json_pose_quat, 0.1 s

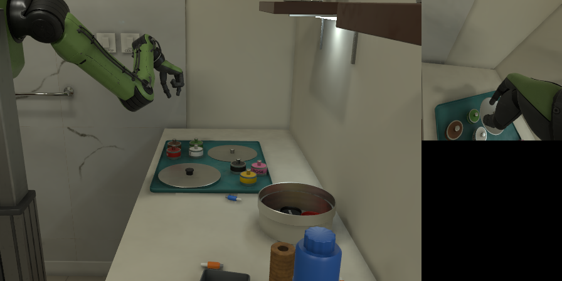R 540 -477 242, -6 -13 -99, 58 -81 7, 14, tips 15 27 125, 15 67 125, 6 44 74, -10 40 66. Base. Camera -1106 -530 585, 95 -5 -31, -5 -100 1
{"arm": {"position": [0.540, -0.477, 0.242], "rotation": [0.052, 0.951, 0.302, -0.046], "gripper": 0.014, "thumb": [0.015, 0.027, 0.125], "index": [0.015, 0.067, 0.125], "middle": [0.006, 0.044, 0.074], "ring": [-0.010, 0.040, 0.066]}, "base": [0.000, 0.000, 0.000]}

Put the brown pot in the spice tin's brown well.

{"arm": {"position": [0.540, -0.476, 0.221], "gripper": 0.013}}
